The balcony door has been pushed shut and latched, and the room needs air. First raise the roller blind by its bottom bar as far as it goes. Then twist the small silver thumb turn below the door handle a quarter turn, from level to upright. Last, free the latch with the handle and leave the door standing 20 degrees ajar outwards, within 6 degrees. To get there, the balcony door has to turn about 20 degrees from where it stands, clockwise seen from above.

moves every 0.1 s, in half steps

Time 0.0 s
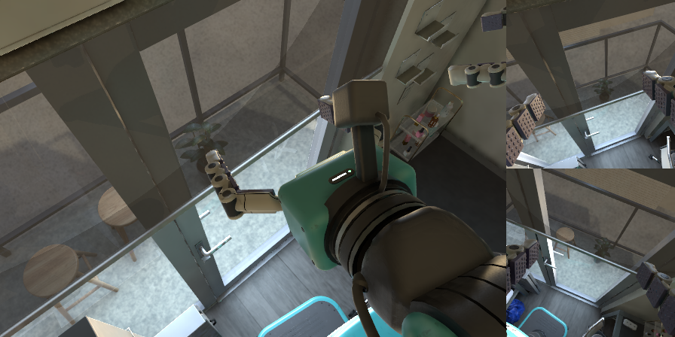C559 R571579348433556548559501581116e600599234 L504572307462545581588490546116e560606186

R502498501 L502498501
R502500501 L500500500
R500504500e500506500 L500504500e502506501
R500512500e501514498 L500512500e502514501
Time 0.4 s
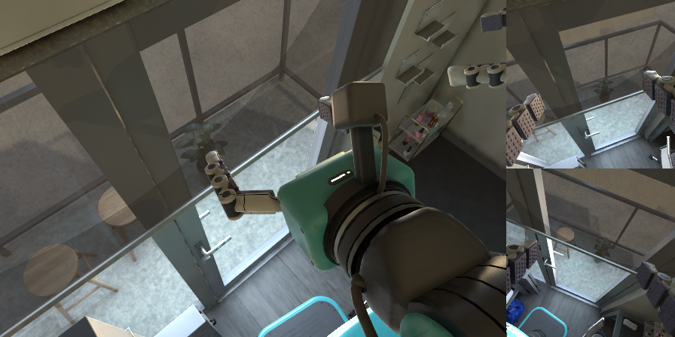C559 R571580348433556548559501581116e600599234 L504573307462545581588490546116e560607186

R500520500e500524500 L502520501e498524499
R502528501e500532500 L502528501e499530502
R502534501e500538500 L502534501e500538500
R502542501e500544500 L500540500e500544500
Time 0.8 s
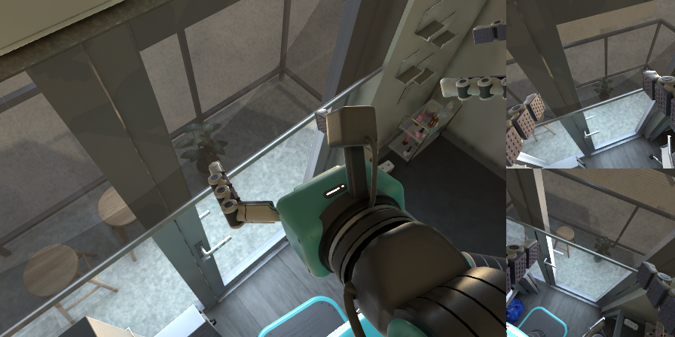C559 R571586348433556548559500581116e600604234 L504578307462545581588490546116e560612186

R500550500e500550497 L500548500e501550498
R500556500e499554494 L500556500e501554496
R500558500e499554494 L502560501e502556494
R500552500e500552497 L502554501e501552496
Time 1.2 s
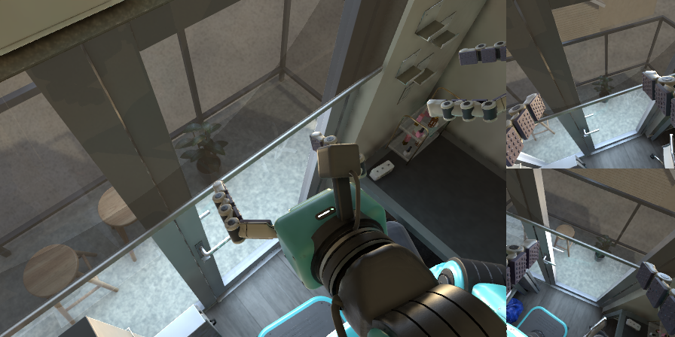C559 R571596348433556548559501581116e600614233 L504589307462545581588490546116e560621185

R500550500e500550497 L500550500e501550498
R502544501e500548500 L500544500e499546502
R502544501e499548502 L502544501e499548502
R502548501e499550502 L502548501e500550500
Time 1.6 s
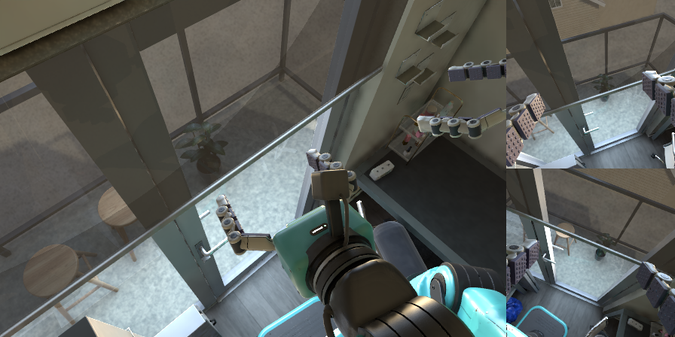C559 R571605348433556548559501581116e600622233 L504598307462545581588490546116e560630185

R500548500e500550500 L502548501e500550500
R500550500e500550497 L500548500e501550498
R500546500e500548500 L500546500e500548500
R502546501e500548500 L500544500e500548500
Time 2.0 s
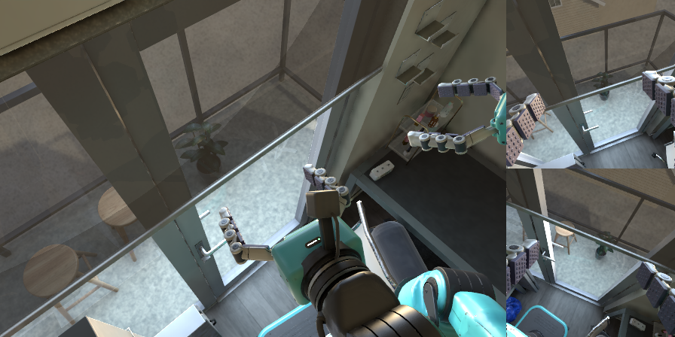C559 R571614348433556548559501581116e600632233 L504607307462545581588490546116e560639185

R502546501e499550502 L502546501e500550500
R502550501e500552500 L502550501e500552500
R500550500e500552500 L502550501e500552500
R500548500e500550500 L500548500e500550500
